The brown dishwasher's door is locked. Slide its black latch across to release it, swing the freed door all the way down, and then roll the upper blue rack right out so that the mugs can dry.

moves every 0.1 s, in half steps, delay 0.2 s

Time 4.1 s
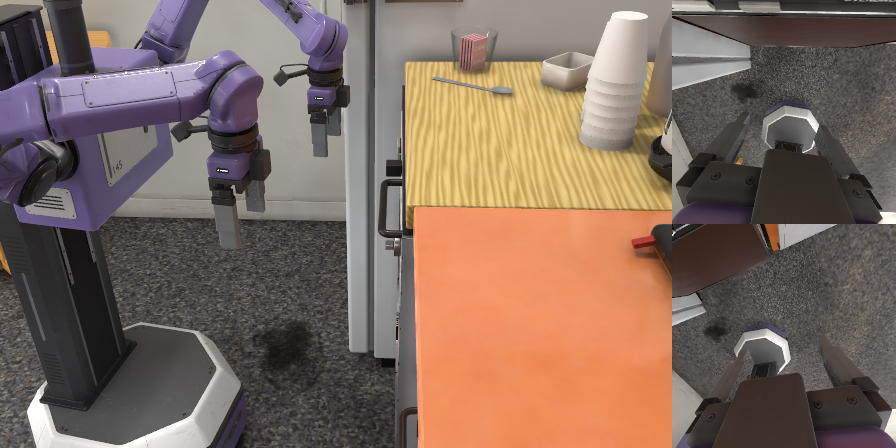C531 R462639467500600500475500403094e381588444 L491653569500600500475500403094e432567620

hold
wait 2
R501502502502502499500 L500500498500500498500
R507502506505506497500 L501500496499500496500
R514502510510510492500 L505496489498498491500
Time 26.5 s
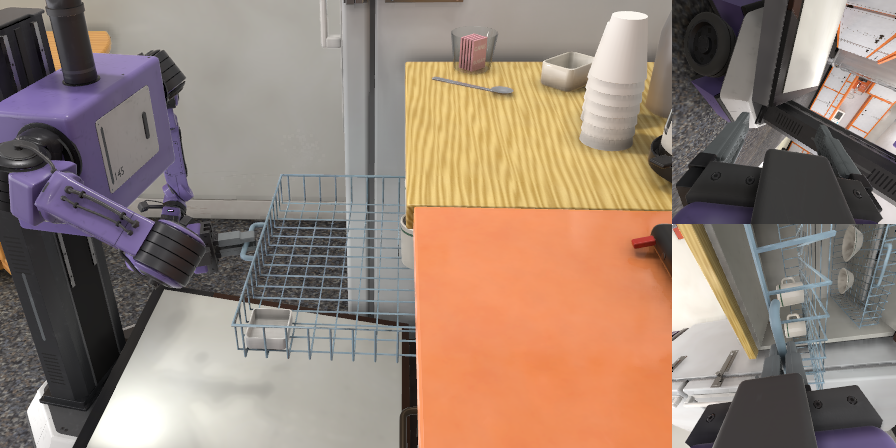C531 R448694547599493512508600499010e425661472 L372770647494543410516411457094e378663683

R420498510
R434498509
R449498508
R461498507
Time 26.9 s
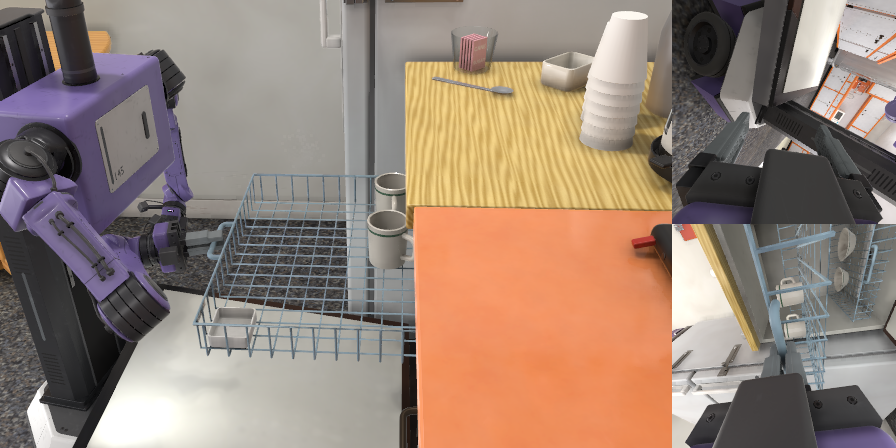C531 R434694548599493512507600499010e412676467 L372770647494543410516411457094e377663683

R474498506
R478498505500496500535
R486498505
R497498503e503496497
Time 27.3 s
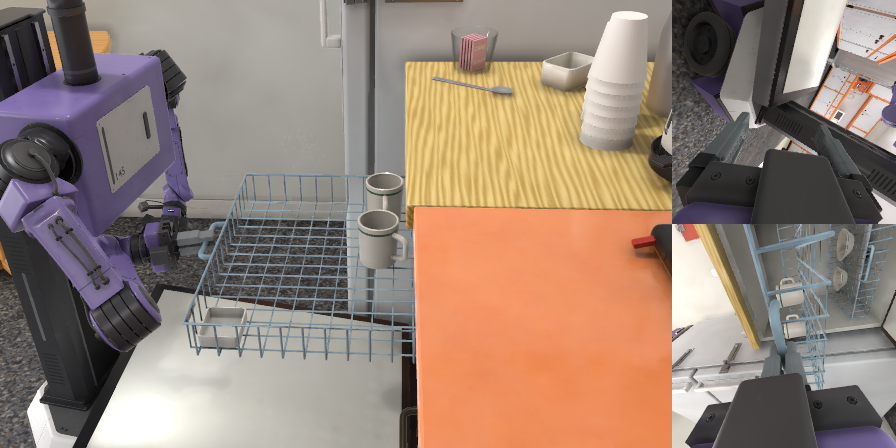C531 R431694548599493512507600500028e410678467 L372770647494543410516411457094e378663683

R515502499e507490496 L500498500
R513500497
R497500495
R484500490e479508485 L500500500
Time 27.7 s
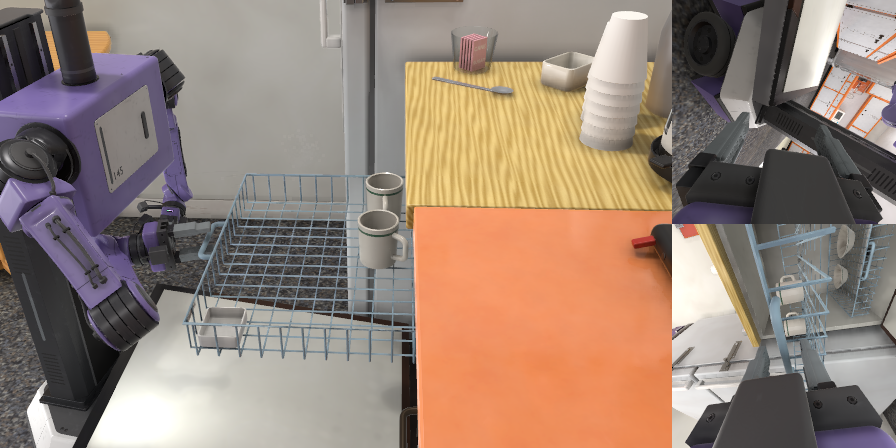C531 R432694548599493513507600499045e410678466 L372770647494543410515411457094e377663683

R467502482
R453504472
R442504468
R442504468
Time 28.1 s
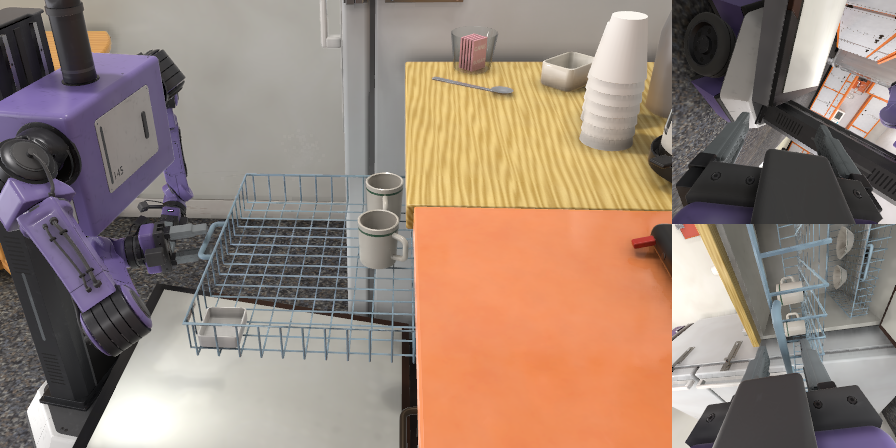C531 R427694546599493513507600499045e405679463 L372770647494543410515411457094e378663683

R453502472
R468502480
R482502490
hold
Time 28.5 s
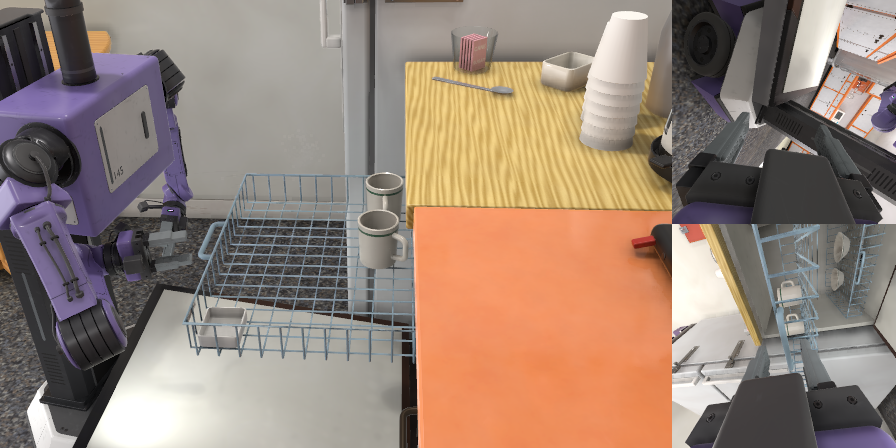C531 R418695541599493514507600499045e397681458 L372770647494543410515411457094e378663683

hold
hold
hold
hold
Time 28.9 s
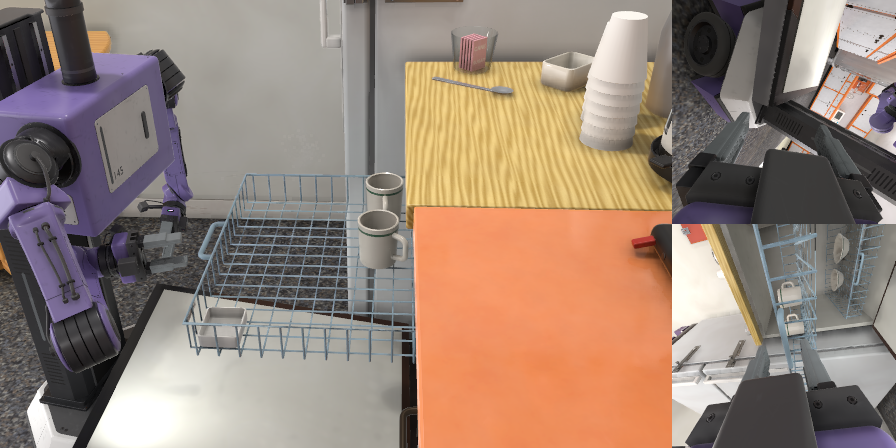C531 R418695540599493513507600499045e396681458 L372770647494543410515411457094e378663683

hold
hold
hold
hold
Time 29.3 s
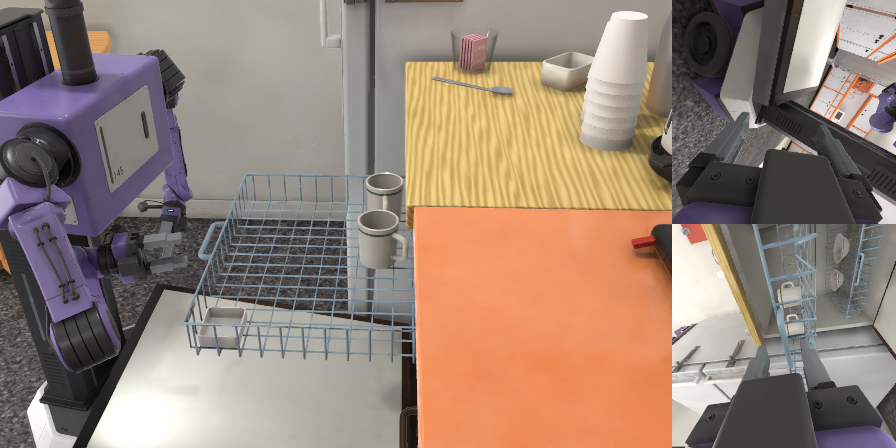C531 R418695540599493513507600499045e396681458 L372770647494543410515411457094e378663683

hold
hold
hold
hold
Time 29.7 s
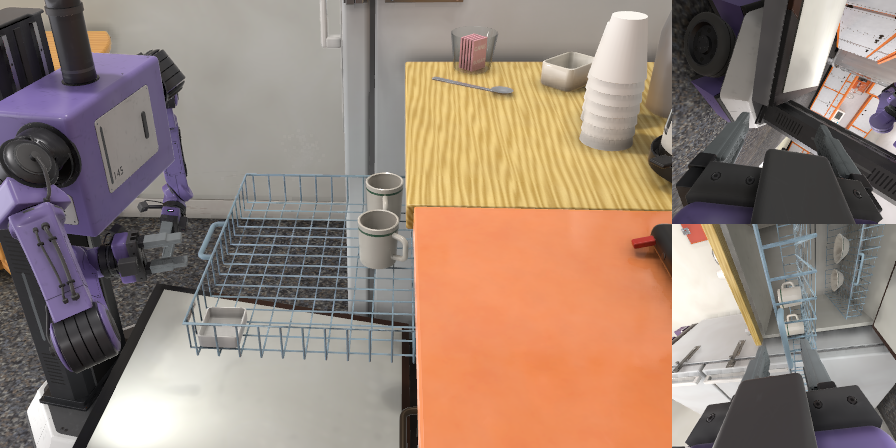C531 R418695540599493513507600499045e396681458 L372770647494543410515411457094e378663683

done
